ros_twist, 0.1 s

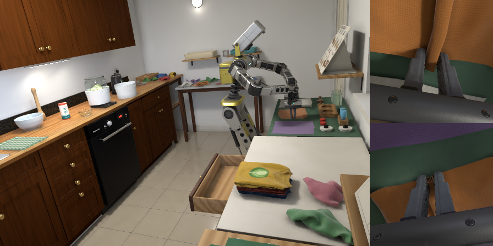R 448 -258 813, 0 0 -100, -100 -4 0, 10. L 427 -28 813, 1 0 -100, -100 -3 -1, 18. Base. Camera 567 -2294 1501, -41 86 -31, 91 39 -14

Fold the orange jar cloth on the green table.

right_twist: {linear: {x: 0.000, y: 0.000, z: 0.000}, angular: {x: 0.00, y: 0.00, z: 0.00}}
right_gripper: {position: 0.005}
left_twist: {linear: {x: 0.014, y: -0.002, z: 0.000}, angular: {x: -0.03, y: 0.01, z: -0.03}}
left_gripper: {position: 0.014}
cmd_vel: {linear: {x: 0.000, y: 0.000}, angular: {z: 0.00}}
